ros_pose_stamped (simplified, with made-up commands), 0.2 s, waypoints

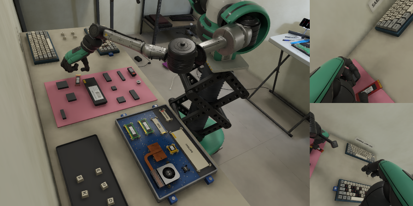R 490 -86 290, 0 0 -100, 100 0 0, 96, tips 15 -12 123, 21 106 124, 4 106 125, -13 107 122, -28 104 102. L 703 132 44, -1 0 -100, -100 -5 1, 20, tips 17 -22 107, 17 -70 108, 6 -44 75, -10 -40 66, -21 -39 59. Base. Camera 568 937 620, -21 -71 -67, -98 16 14
right_pose: {position: {x: 0.4900, y: -0.0863, z: 0.2900}, orientation: {x: 0.707, y: 0.707, z: 0.000, w: 0.000}}
right_gripper: {position: 0.0960}
right_thumb: {thumb_x: 0.0149, thumb_y: -0.0120, thumb_z: 0.1231}
right_index: {index_x: 0.0211, index_y: 0.1057, index_z: 0.1242}
right_middle: {middle_x: 0.0039, middle_y: 0.1063, middle_z: 0.1253}
right_ring: {ring_x: -0.0125, ring_y: 0.1067, ring_z: 0.1216}
right_little: {little_x: -0.0281, little_y: 0.1044, little_z: 0.1022}
left_pose: {position: {x: 0.7027, y: 0.1324, z: 0.0439}, orientation: {x: 0.724, y: -0.689, z: -0.002, w: 0.003}}
left_gripper: {position: 0.0201}
left_thumb: {thumb_x: 0.0169, thumb_y: -0.0220, thumb_z: 0.1067}
left_index: {index_x: 0.0169, index_y: -0.0704, index_z: 0.1079}
left_middle: {middle_x: 0.0065, middle_y: -0.0439, middle_z: 0.0746}
left_ring: {ring_x: -0.0097, ring_y: -0.0402, ring_z: 0.0658}
left_little: {little_x: -0.0214, little_y: -0.0392, little_z: 0.0594}
base: {forward: 0.0000, left: 0.0000, turn_left: 0.000}

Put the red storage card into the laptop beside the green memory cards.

right_pose: {position: {x: 0.4895, y: -0.0864, z: 0.2901}, orientation: {x: 0.707, y: 0.707, z: 0.000, w: 0.000}}
left_pose: {position: {x: 0.7028, y: 0.1322, z: 0.0415}, orientation: {x: 0.724, y: -0.689, z: -0.001, w: 0.002}}
left_thumb: {thumb_x: 0.0162, thumb_y: -0.0216, thumb_z: 0.1061}
left_index: {index_x: 0.0173, index_y: -0.0680, index_z: 0.1073}
left_middle: {middle_x: 0.0065, middle_y: -0.0438, middle_z: 0.0737}
left_ring: {ring_x: -0.0104, ring_y: -0.0402, ring_z: 0.0655}
left_little: {little_x: -0.0211, little_y: -0.0394, little_z: 0.0594}
